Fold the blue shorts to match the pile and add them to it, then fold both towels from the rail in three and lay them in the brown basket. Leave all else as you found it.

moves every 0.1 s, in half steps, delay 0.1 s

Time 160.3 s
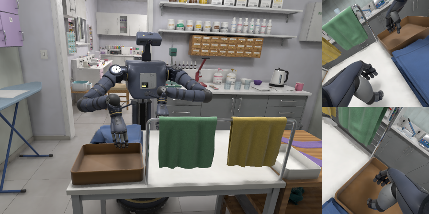C519 R458632481512599512528508404051t515514624i521579626m504580626r487580621l472581610e388606550 L500632539486599499486500599046t515484624i521423625m504423625r488423621l472420609e583594583

R503496503
hold
hold
hold
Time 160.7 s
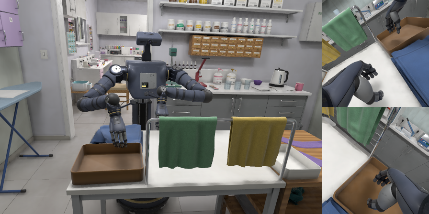C519 R458631481512599512527508404051t515514624i521579626m504580626r487580621l472581610e387606550 L500632540486599498486500599046t515484624i521423625m504423625r488423621l472420609e583594581

R502494499498500499500t500501500i500499500m500499500r500498500l500499499 L506494495498500499500r500499500 B500500500
R506484502496500499500t500506500i500497500m500498500 L512484493
R509474505494502498500t500502500i500498500 L518474489496502499500
R512468503492502500500t500506499i500496499m500498499 L523468484494502500500
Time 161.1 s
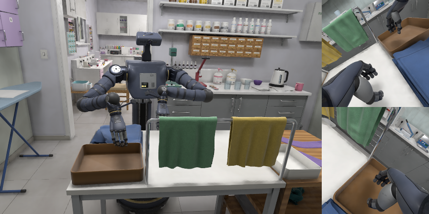C519 R458629481512599510527506404046t515517624i521578626m504578626r488579621l472580609e387606550 L502630538487599497487501599046t515484624i521423625m504423625r488422621l472420609e584593582

R514462502490502499500t500499500i500500499m500499500 L529460479492504500500
R518456501490504499500 L535454473490504497500
R522452504488504499500i500502500 L538452469490502497500
R522450502486504498500 L539450467490502499500
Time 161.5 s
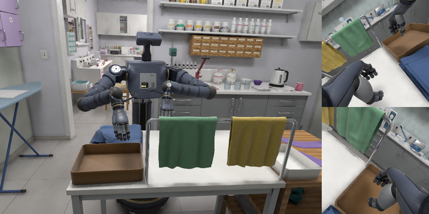C519 R462621481513599502525499403045t515517624i521577625m504577625r488578621l472580609e389604548 L509621533488599491489508599046t515484624i521423625m504423625r488422621l472420609e589588584

R522452502487502496500i500500501 L537452465488504499500e528470519
R522452502488502497500 L538452463488504499500e524468517
R523454500488504499500 L536454462490504499500
R525456501486504498500 L536454462490504499500
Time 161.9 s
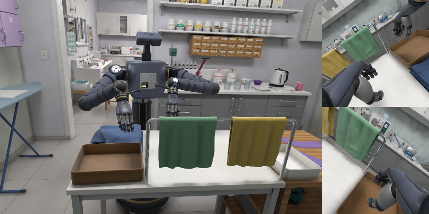C519 R466611481515599493523490403046t515517624i521578626m504577625r488578621l472580609e391602546 L516612526488598484492515599046t515484624i521423625m504423625r488422621l472420609e594581588

R525458501486504498500 L536456461488502499500
R525460501488502499500 L534458460488502499500
R525460499488502499500 L533460458488504499500
R525462499486504498500 L531460457488504497500
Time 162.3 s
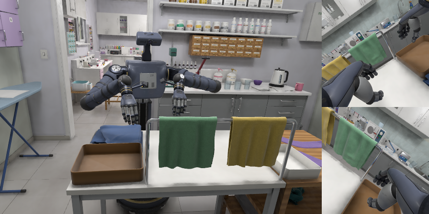C519 R472601481516597481520479404046t515517624i521577626m504577625r488578621l472580609e396601543 L525601515489596476495524597046t515484624i521423625m504423625r488422621l472420609e598578591

R525462499486504498500 L531462457490502499500
R526464497486504498500 L529464456490502499500e505486504
R528466498486502498500 L528466454488502499500e502486501
R528468498488502499500 L528466454488502499500e499490498
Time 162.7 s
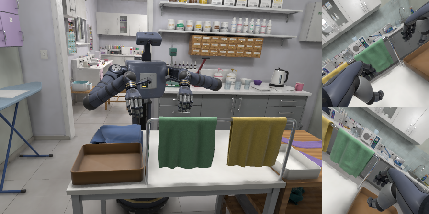C519 R478592480517594471517468407046t515517624i521577626m504577625r488578621l472580609e401599540 L531592505489594468497532595046t515484624i521423625m504423625r488422621l472420609e599575592

R529470492488502499500 L528468452488502499500e497492495
R529470486488500499500 L527470450488500499500e496490493
R530470482490500499500 L527470450488500499500
R529470477490500499500 L526470447488500499500
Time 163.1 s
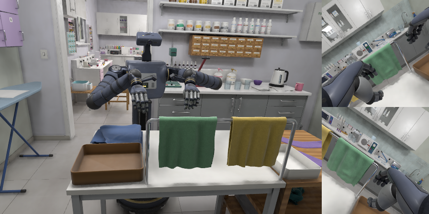C519 R485585477517591462516460410046t515517624i521577626m504577625r488578621l472580609e407597537 L538585494490591460498540592046t515484624i521423625m504423625r488422621l472420609e598572591

R533472474488500499500 L524472447488500499500
R534472468488500499500 L524472445488500499500
R533476464488500499500e528480489 L525474443487500501500
R534476460488500497500 L524476440487500501500
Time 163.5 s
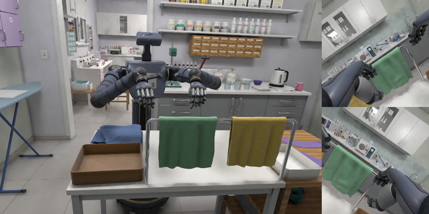C519 R492579471518588455515453413046t515517624i521577626m504577625r488578621l472580609e414593535 L543579481491588453499547588046t515484624i521423625m504423625r488422621l472420609e596571588

R535476458488500497500 L524476440488498499500
R538478457488500499500 L522476440488498499500
R536478456488500499500 L522480440488500499500
R533480458488500499500 L521482442488500499500e474488474
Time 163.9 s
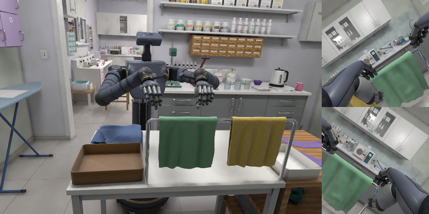C519 R500574461519583448515445418046t515517624i521577626m504577626r488578621l472580609e421589533 L548574468491583445499555584046t515484624i521423625m504423625r488422621l472420609e591570582

R530484463490500499500 L517484449490500499500
R526488468492500500500 L512486458492500500500
R519490476494500498500 L507492469494500500500
R511494484496500499500 L506494479494498498500
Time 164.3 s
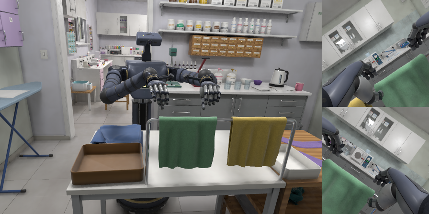C519 R506571453519580443515440421046t515517624i521577626m504577625r488578621l472580609e429586532 L551571457491580440500560580046t515484624i521423625m504423625r488422621l472420609e585568577

R506498493 L503496490
R501498498498500499500 L501498498
R500498500
hold
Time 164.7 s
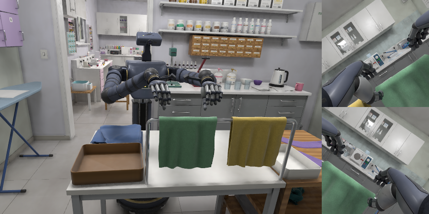C519 R507570451519579441514439422046t515517624i521577626m504577625r488578621l472580609e431585532 L552570455492579439499561579046t515484624i521423625m504423625r488422621l472420609e584568576

L500500500
hold
R499504498 L499502498
R500508494 L500508494
R501514490 L499516489
R502520486 L500520485
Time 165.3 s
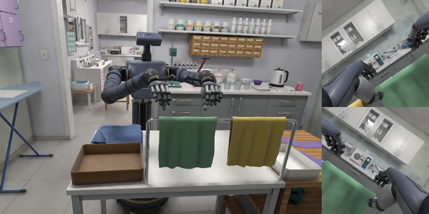C519 R507571450519579441514439422046t515517624i521577626m504577625r488578621l472580609e431585532 L552571454492579439500562579046t515484624i521423625m504423625r488422621l472420609e583568575

R503522484 L501522484
R503522484 L501522482
R503520484 L501522484500502500500
R501520484 L501520484
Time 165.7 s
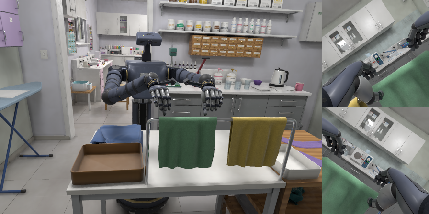C519 R508575447519579441514439422046t515517624i521577626m504577625r488578621l472580609e432587532 L552575450492579439500561579046t515484624i521423625m504423625r488422621l472420609e580570573

R503520484e500498500 L501520484
R503522484 L501520484
R501520484 L503520484
R501516488 L499516487499500502500
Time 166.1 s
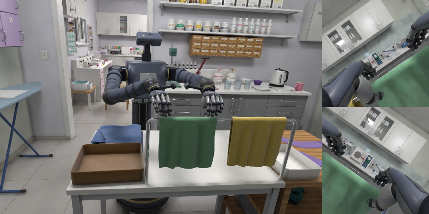C519 R508580443519579441514439422046t515517624i521577626m504577625r488578621l472580609e432587532 L552580446492579439500561579046t515484624i521423625m504423625r488422621l472420609e577571571

R500510492 L500510492
hold
R500500500 L500500500
hold
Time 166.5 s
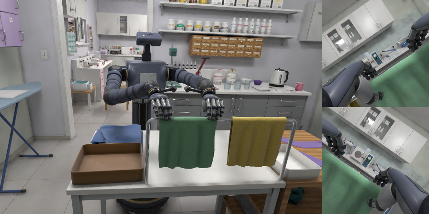C519 R508583441519579441514439422046t515517624i521577626m504577625r488578621l472580609e433587533 L552582444491579439500561579046t515484624i521423625m504423625r488422621l472420609e575572570

hold
Rt500505500i500494500m500495500r500495500l500493500 Lt500495500i500505500m500505500r500504500l500505500
hold
Ri500494500m500495500l500493500 Lt500495500i500505500m500505500r500504500l500505500
Rt500504500i500494500m500495500r500495500l500494500 Lt500496500i500505500m500505500r500504500l500505500
Rt500504500i500494500m500495500l500494500 Lt500496500i500505500m500505500r500504500l500505500
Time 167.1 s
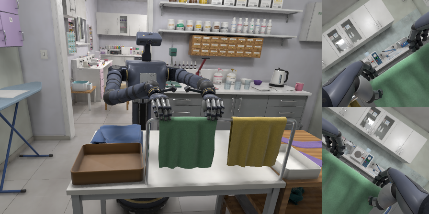C519 R508583441519579441514439422036t515521624i521572626m504572625r488574621l472574609e433587533 L552583444491579439500561579037t515479624i521428625m504428625r488426621l472425609e575572570

Rt500504500i500494500m500495500r500496500l500495500 Lt500496500i500505500m500505500r500504500l500505500
Rt500504500i500493500m500494500r500496500l500495500 Lt500496500i500505500m500505500r500504500l500505500
Rt500504500i500492499m500495500r500496500l500495500 Lt500496500i500505500m500505500r500504500l500505500
Rt500505500i500491499m500494500r500496500l500495500 Lt500496500i500505500m500505500r500504500l500505500
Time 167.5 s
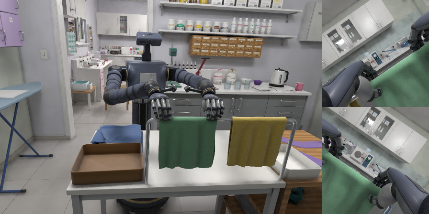C519 R508582441519579441514439422027t515525624i521567626m504567626r488569621l472567609e433587533 L552583444491579439500561579027t515475624i521433625m504433625r488431621l472431609e575572570

Rt500505500i500496499m500494499r500496500l500495500 Lt500495500i500506500m500505500r500504500l500505500
Rt500505500m500493499r500496500l500496500 Lt500495500i500507500m500506500r500504500l500505500
Rt500505500m500493499r500496500l501496500 Lt500495500i500508499m500506499r500504500l500505500
Rt500506500m500498499r500496500l501496500 Lt500493500i500505499m500507499r500504500l501505500
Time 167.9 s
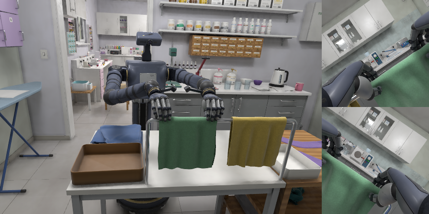C519 R508582441519578441514438423021t515529625i521566627m504564626r488564621l472561609e433587532 L552582444491578439500562579021t515472625i521436627m504437626r488436621l472437609e575572570

Rt500507500r500495500l500496500 Lt500495499i500507498m500504498r500508500l501506500
Rt500504499i500495499m500496498r500492500l500498500 Lt500489497i500510497m500506498r500510500l500505500
Rt500509497i499492498m500493498r500496499 Lt501484495i500514496m500508497r500510500l500504500
Rt501515495i499489497m500491497 Lt501482495r500504498
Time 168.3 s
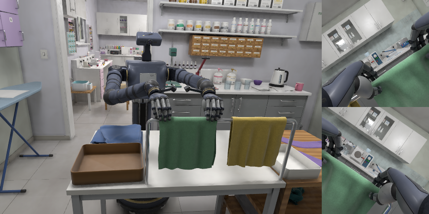C519 R508582441519579441514438423020t515530626i521566626m504564627r487563622l472557609e433587532 L552582444491578438500562579020t515472626i521437627m504437627r487439622l473443609e575572570

Rt501518495i499488497r501495498l500499500 Lr501507497
Rt501517495r501496499
Lr501505498
hold
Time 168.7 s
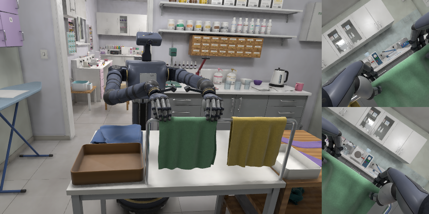C519 R509582441519578441514438423018t515531625i521565626m503563626r487562622l472556609e433587532 L552582444491578438500562579018t515472625i522438627m504439627r487440623l472446609e575572570

hold
hold
hold
hold
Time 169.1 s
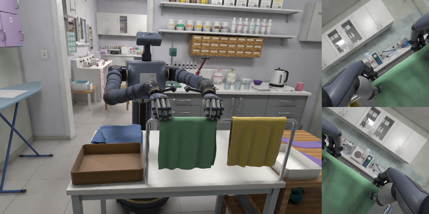C519 R508582441519578441514438423018t515531625i521565626m503563626r487562623l472556609e433587532 L552582444491578438500562579018t515471625i522438627m503438627r487440623l472446609e575572570

hold
hold
Lr501504498
hold
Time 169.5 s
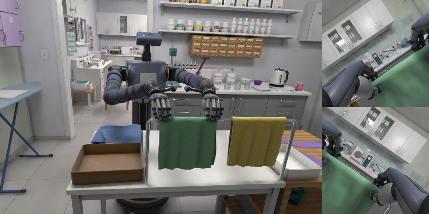C519 R508582441519578441514438423018t515531625i521565626m503563626r487562623l472556609e433587532 L552582444491578438500562579018t515471625i522438627m503439627r487440623l472446609e575572570

hold
Lr500504499
Lr500503499
hold
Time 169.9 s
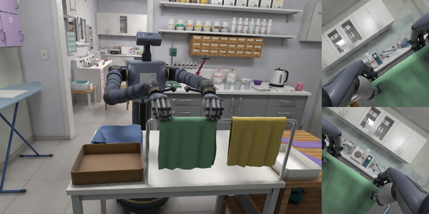C519 R508582441519578441514438423018t515531625i521565626m503563626r487562623l472556609e433587532 L552582444491578438500562579018t515471625i522438627m503438627r487439622l472446609e575572570

Lr501504499
hold
hold
hold
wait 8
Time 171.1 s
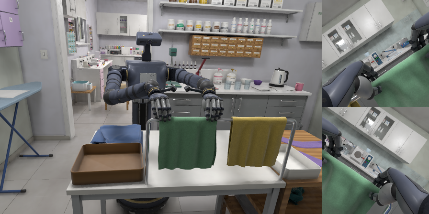C519 R508582441519578441514438423018t515531625i521565626m503563626r487562623l472556609e433587532 L552582444491578438500562579018t515471625i522438627m503438627r488439623l472446609e575572570

hold
hold
hold
hold
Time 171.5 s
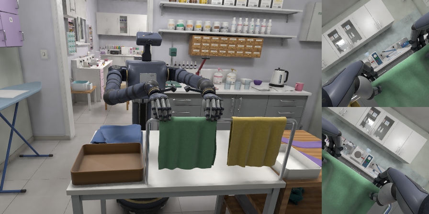C519 R508582441519578441514438423018t515531625i521565626m503563626r487562623l472556609e433587532 L552582444491578438500562579018t515471625i522438627m503438627r488439623l472446609e575572570

hold
hold
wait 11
R501500504 L499502504
L498500506
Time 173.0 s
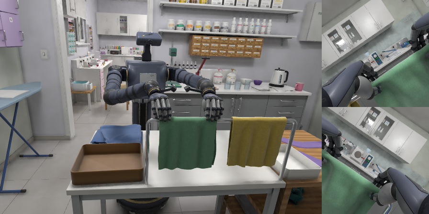C519 R508582441519578441514438423018t515531625i521565626m503563626r487562623l472556609e433587532 L552582444491578438500562579018t515471625i522438627m503438627r488440623l472446609e575572570

R500498506
R500496508 L498498506
R500494508 L498496508
R499494510
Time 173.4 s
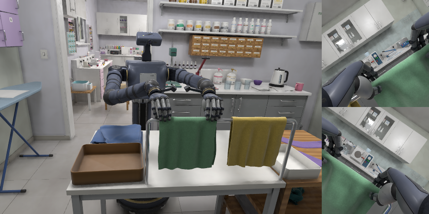C519 R508582441519579441514439422018t515531625i521565626m503563627r487562623l472556609e433587532 L552582444491579439500562579018t515471625i522438627m503438627r488439623l472446609e575572570

R499492510 L497494510
R499490512 L497492510
L497492510
R499490512 L499492510
